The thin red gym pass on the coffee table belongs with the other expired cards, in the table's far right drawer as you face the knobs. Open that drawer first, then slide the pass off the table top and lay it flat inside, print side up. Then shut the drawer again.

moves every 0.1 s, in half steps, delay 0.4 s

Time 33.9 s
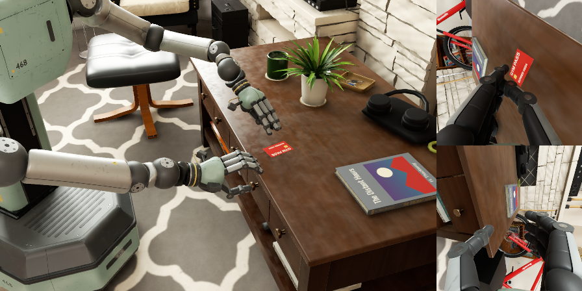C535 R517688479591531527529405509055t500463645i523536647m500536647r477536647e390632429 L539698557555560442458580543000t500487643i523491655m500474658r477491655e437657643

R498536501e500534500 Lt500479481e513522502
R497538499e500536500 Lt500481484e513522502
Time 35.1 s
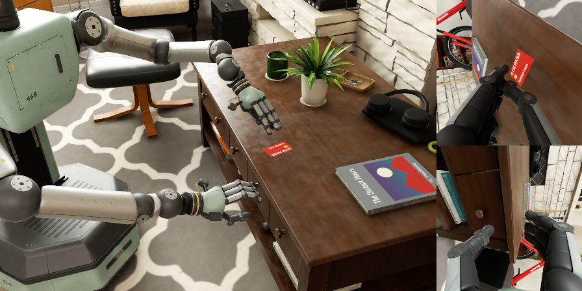C535 R517715479591531527529405509055t500463645i523536647m500536647r477536647e390660429 L538698557555560442458580543000t500487642i523491655m500474658r477491655e444674646

R499538498e499538498 Le519522494
R498540501e499538498 Le519522494
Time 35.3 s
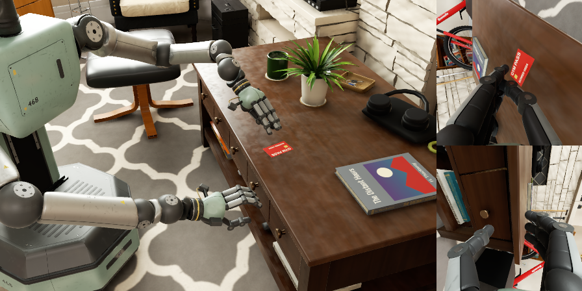C535 R517720479591531527529405509055t500463645i523536647m500536647r477536647e391664430 L538698557555560442458580543000t500487642i523491655m500474658r477491655e445676646

R498536501e501536497 Le518522492
R500532500e501532497 Le518522492
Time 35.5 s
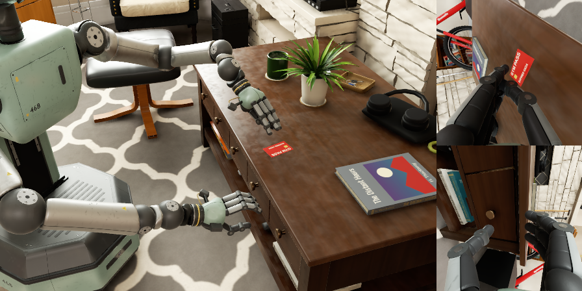C535 R517723480591531527529405509055t500463645i523536647m500536647r477536647e391667430 L538698557555560442458580543000t500487642i523491655m500474658r477491655e446678646

R499530498e501530497 L497502499t500483485e517520493
R498528501e501526497 Lt500483485m500509499e515516493
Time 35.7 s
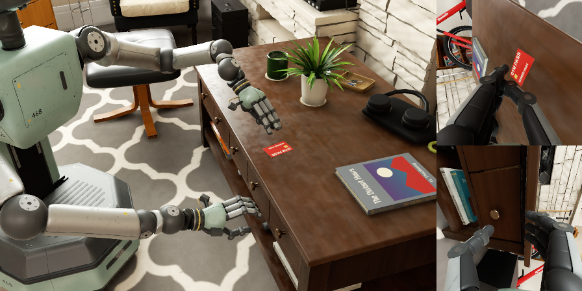C535 R517729479591531527529405509055t500463645i523536647m500536647r477536647e390674430 L539698557555560442458580543000t500487642i523491655m500474658r477491655e448682645

R500524500e502520499 Lt500481484e515512493
R499522498e500518500 Lm500509499
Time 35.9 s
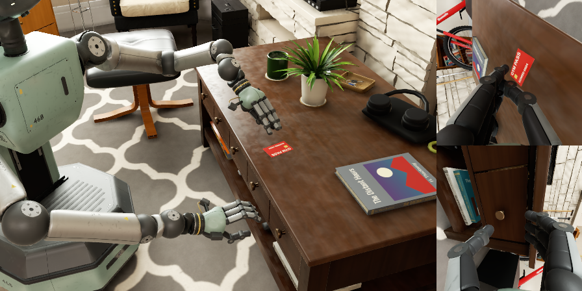C535 R517732479591531527529405509055t500463645i523536647m500536647r477536647e390677429 L539698557555560442458580543000t500486642i523491655m500473658r477491655e450685645

R499518498e500514500 Le510508493
R497514499e500510500 L500502500
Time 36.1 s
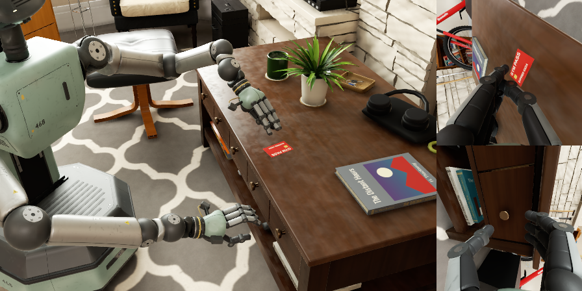C535 R517736479591531527529405509055t500463645i523536647m500536647r477536647e390681429 L538698557555560442458580543000t500487642i523491655m500474658r477491655e451687645

R498510501e500508500 L500502500
R500506500 Lt500480482
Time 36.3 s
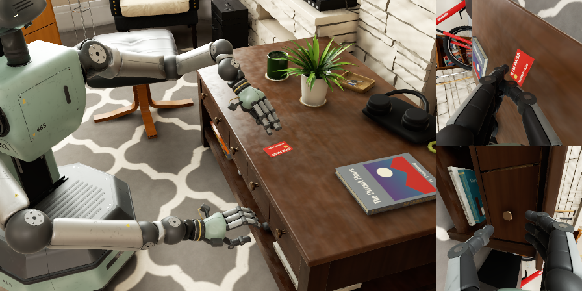C535 R517738479591531527529405509055t500463645i523536647m500536647r477536647e391683429 L538698557555560442458580543000t500487642i523491655m500474658r477491655e452688644

Lt500481483
Lt500481483
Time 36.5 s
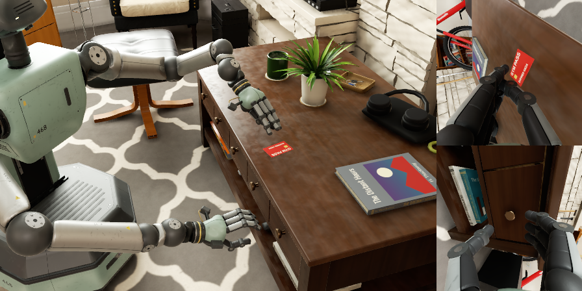C535 R517739479591531527529405509055t500463645i523536647m500536647r477536647e390684429 L538698557555560442458580543000t500486642i523491655m500474658r477491655e452689644

R498502501 Lt500484485m500509499
Lt500482484
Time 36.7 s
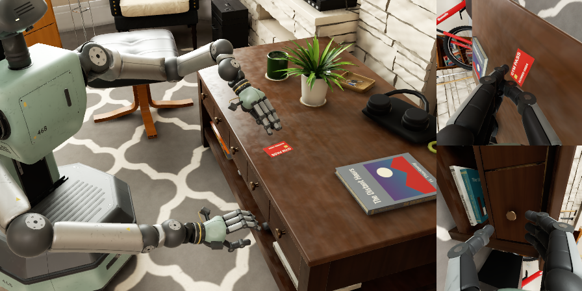C535 R517740479591531527529405509055t500463645i523536647m500536647r477536647e390685429 L539698557555560442458580543000t500486642i523491655m500473658r477491655e452689644

Lt500480483
R506504500501500497500t500503500i500497500m500497500r500497500
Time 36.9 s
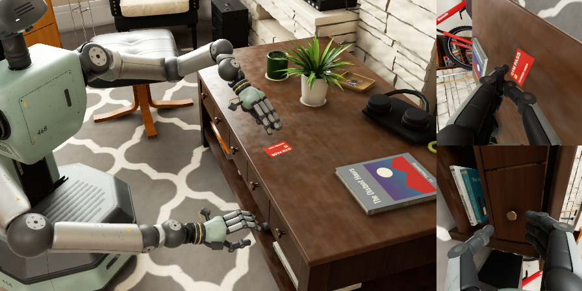C535 R517740479591531527529405509055t500463645i523536647m500536647r477536647e390685429 L539698557555560442458580543000t500486642i523491655m500473658r477491655e452689644

R524510503504500492500t500505500i500495500m500495500r500495500 Lt500482485
R544518505504500486500 Lt500482484
R559522506505500482500t500505500i500495500m500495500r500495500
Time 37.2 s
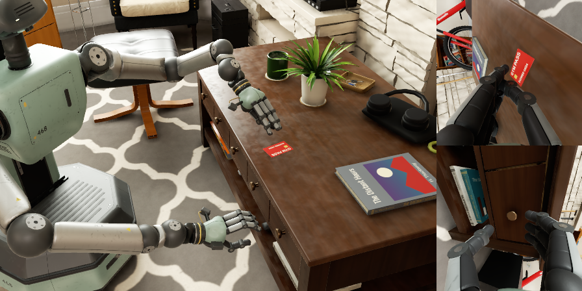C535 R517740479591531527529405509055t500463645i523536647m500536647r477536647e390685429 L539698557555560442458580543000t500486642i523491655m500473658r477491655e452689644

R559522508507500481500t500505500i500495500m500495500r500495500 Lt500482483
R547514508504500486500t500503500i500499500m500499500r500499500 Lt500483485
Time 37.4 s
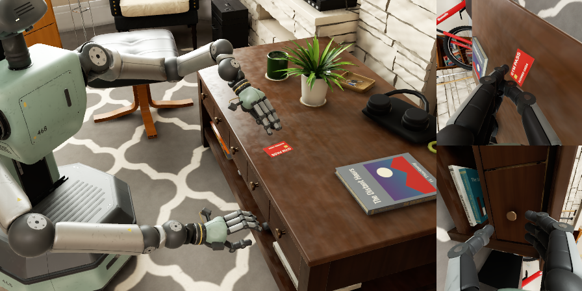C535 R520741480592528528527404508052t500464645i523534647m500534647r477534647e392687432 L539698557555560442458580543000t500486642i523491655m500473658r477491655e452689644

R533508506502500493500t500513497i500494499m500494499r500494499 Lt500482484
R530502507501502496500t500502500i500498500m500498500r500498500 Lt500482485
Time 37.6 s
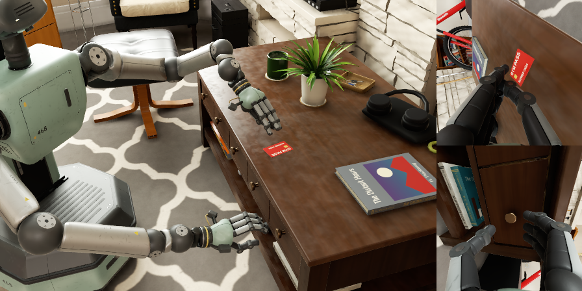C535 R525743480593523528522403507048t500466645i523532647m500532647r477532647e393690435 L539698557555560442458580543000t500486642i523491655m500473658r477491655e452689644

R528502508t500508498i500495499m500495499r500495499 Lt500482486
R526500508t500497501i500501500m500501500r500501500
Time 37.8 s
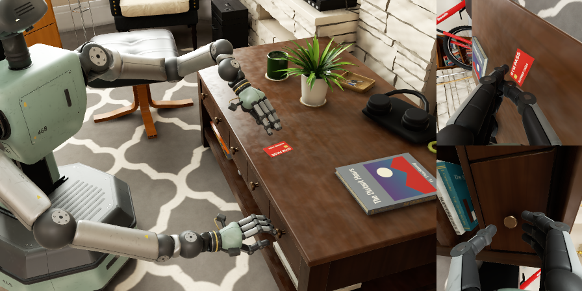C535 R531745481594517529516401504043t500469645i523529647m500529647r477529647e398695444 L539698557555560442458580543000t500485641i523491655m500473658r477491655e452689644

R521500506i500501500m500501500r500501500
hold
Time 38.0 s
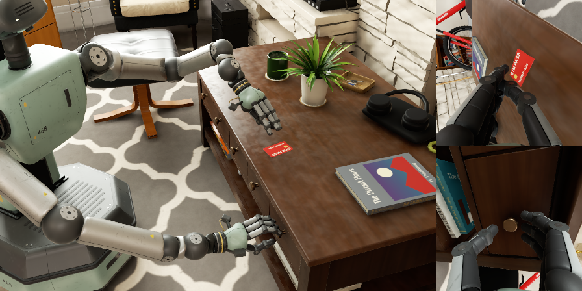C535 R536745482595514529514401504034t500474644i523527646m500527646r477527646e401698453 L539698557555560442458580543000t500486642i523491655m500473658r477491655e452689644

R507502502i500502501m500502501r500502501
Lt500482484
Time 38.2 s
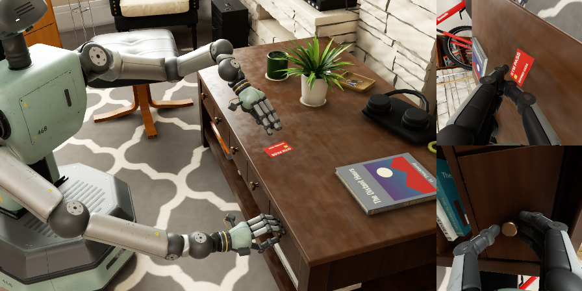C535 R539745483595514528513401504033t500475644i523525646m500525646r477525646e403699458 L539698557555560442458580543000t500486642i523491655m500473658r477491655e452689644

R506500500i500503502m500502502r500502502 Lt500484486
Rt500503500i500500501m500500501r500499501 Lt500484486m500509500
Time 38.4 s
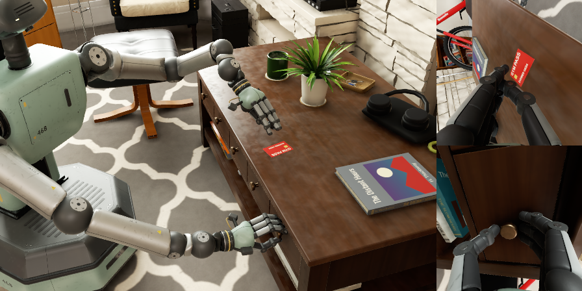C535 R539745483595514528513401504034t500473645i523525645m500525646r477525646e404699459 L538698556555560442458580543000t500486642i523491655m500473658r477491655e452689644

Rt500505500i500497501m500497501r500497501 L497500499t500484486
R507500502i500496501m500496501r500496501 Lt500485486m500508500
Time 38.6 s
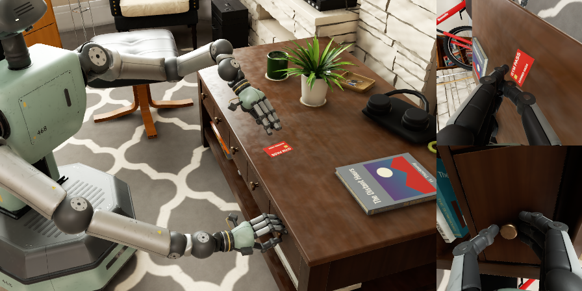C535 R539745483595513528513401504036t500472645i523526645m500526646r477526646e404699459 L538698557555560442458580543000t500485642i523491655m500472658r477491655e452689644

Rt500505500 Lm500505500
Rt500499500i500496500m500496500r500496500 Lt500486487m500512499
Rt500499500i500496500m500495500r500495500 L500502500t500485487
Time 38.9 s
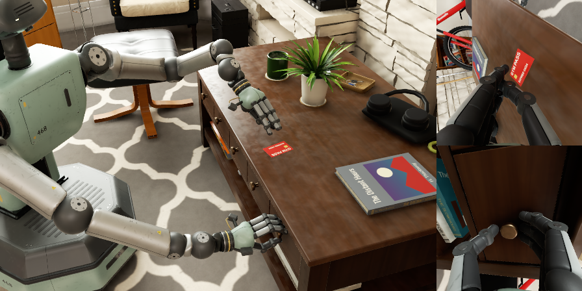C535 R539745483595513529512401504035t500473645i523525646m500525646r477525646e404699459 L539698557555560442458580543000t500484641i523491655m500472658r477491655e452689644

Rt500499500i500496500r500495500 Lm500507499
Ri500496501m500496501 Lt500484487m500508500
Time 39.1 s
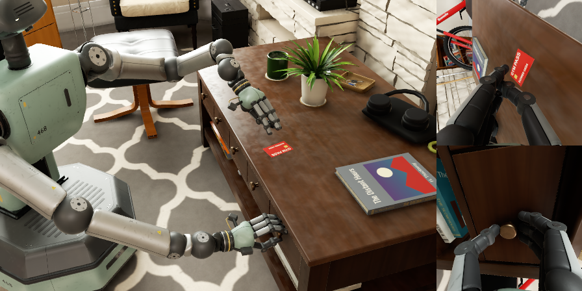C535 R539745483595513528512401504031t500475645i523523646m500523646r477523646e404699459 L538698557555560442458580543000t500483640i523491655m500470658r477491655e452689644

Rm500496501r500496501 Lt500484488
Ri500497501r500496501 Lm500507499
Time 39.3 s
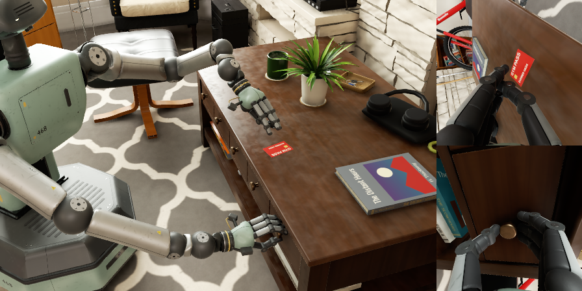C535 R539745483595513528512401504029t500475645i523522646m500522646r477522646e404699459 L538698557555560442458580543000t500484640i523491655m500471658r477491655e452689644

Ri500496501m500496501r500496501 Lm500513498
Ri500496500m500495500r500495500 Lt500486488
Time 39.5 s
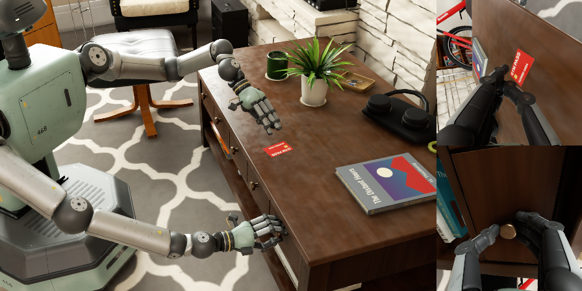C535 R539745483595513528512401504027t500475645i523520646m500519646r477519646e404699459 L539698557555560442458580543000t500484641i523491655m500471658r477491655e452689644

Ri500496500m500495500r500495500 Lt500487490m500513498
Ri500495500m500499500r500495500 Lt500490492
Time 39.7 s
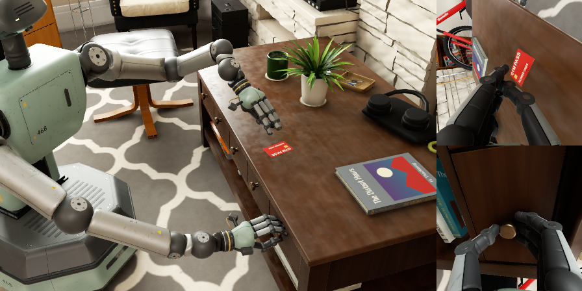C535 R539745483595513528512401504025t500475645i523518646m500517646r477517646e404699459 L539698557555560442458580543000t500482640i523491655m500470658r477491655e452689644

Rm500501500r500495500 Lt500490491m500513498
Ri500496500r500495500 Lt500489490m500515498
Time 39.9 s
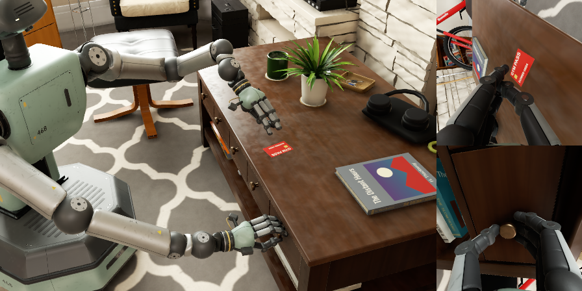C535 R539745483595513528512401504023t500475645i523516646m500515647r477515647e404699459 L539698557555560442458580543000t500480639i523491655m500470657r477491655e452689644

Ri500496501r500495500 Lt500491491
Ri500496501m500501501r500496500 Lt500490490m500512500
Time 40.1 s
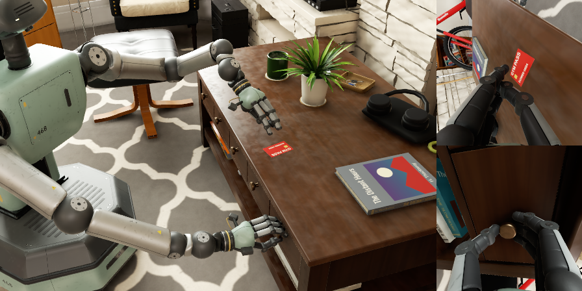C535 R539744483595513528513401504021t500475645i523514646m500514646r477512647e404699459 L539698557555560442458580543000t500479639i523491655m500470657r477491655e452689644

Ri500496501m500502501 Lt500491491m500516499
Rt500503499i500500499m500501500r500499499 Lt500489490m500513500
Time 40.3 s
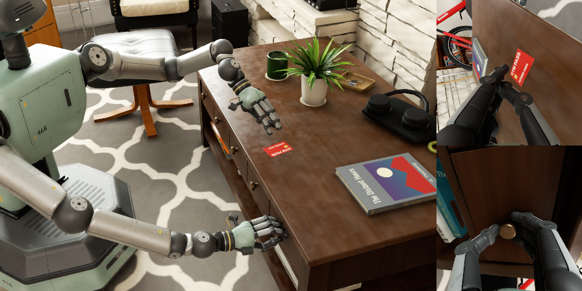C535 R539745483595513528513401504022t500475645i523511646m500514646r477509647e404699460 L539698557555560442458580543000t500479638i523491655m500470657r477491655e452689644

Rt500516495i500494497m500494499r500493497
R503502503t500528488i500489494m500487496r500487493 Lt500490491m500513499
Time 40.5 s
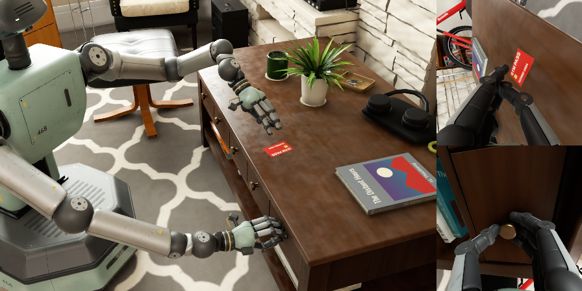C535 R539745483595513528513401504022t500475645i523509646m500514646r477506647e404699460 L539698557555560442458580543000t500479638i523491655m500471657r477491655e452689644

Rt500531484i500486493m500484494r500485492 Lt500489491m500513499
Rt500527486m500483494 Lt500490492m500513498
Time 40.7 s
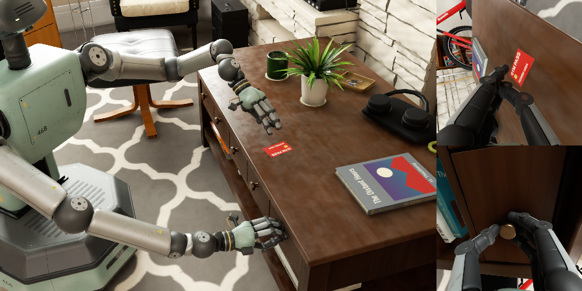C535 R539745483595513528513401504022t500475645i523506647m500515646r477505647e404699460 L539698557555560442458580543000t500479638i523491655m500470657r477491655e452689644

R499496503t500527485i500494497m500480492r500493497 Lt500489491m500514498
R489496499t500527486i500499501m500478492r500497500 Lt500490492m500513498
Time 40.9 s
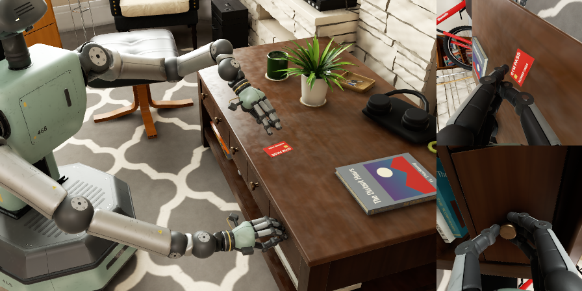C535 R540745483595514528513401504018t500479644i523504645m500514645r477502645e404699460 L539698557555560442458580543000t500479638i523491655m500469658r477491655e452689644

R477496495i500502503 Lt500489491m500514498
R463494491 Lt500491492m500515498
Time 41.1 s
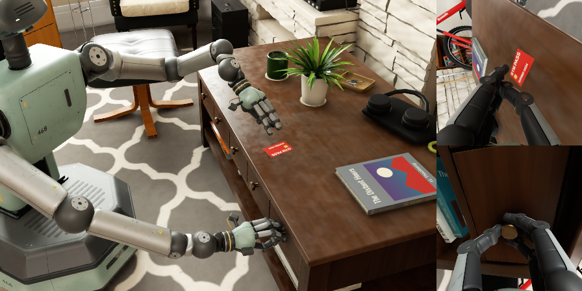C535 R540746483595514528513401504016t500482643i523496641m500515645r477492640e404699460 L539698557555560442458580543000t500479638i523491655m500469658r477491655e452689644

R450494487t500526486i500501501m500476491e471482423 Lt500490491m500513499
R431494482 L498500501t500491491m500517498
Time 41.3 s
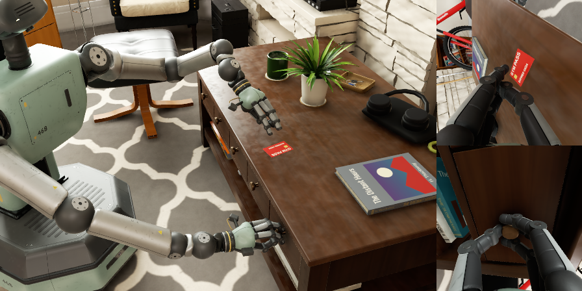C535 R540746483595514528513401504016t500482643i523493639m500516645r477489638e404699459 L539698557555560442458580543000t500479638i523491655m500470657r477491655e452689644

R417496476 Lt500490490m500513500
R410496474 Lt500491491m500517499
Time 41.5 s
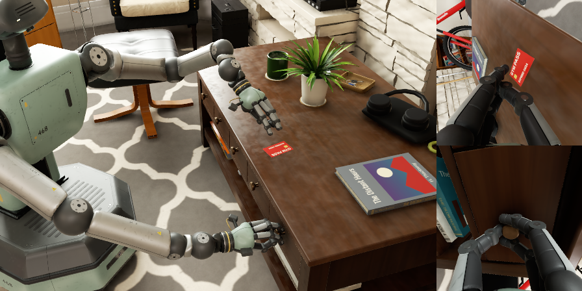C535 R538746482595514528513401504016t500483644i523494641m500516646r477488639e402699454 L539698557555560442458580543000t500478638i523491655m500470657r477491655e452689644

R410496474 Lm500513499
R410496474 Lt500489491
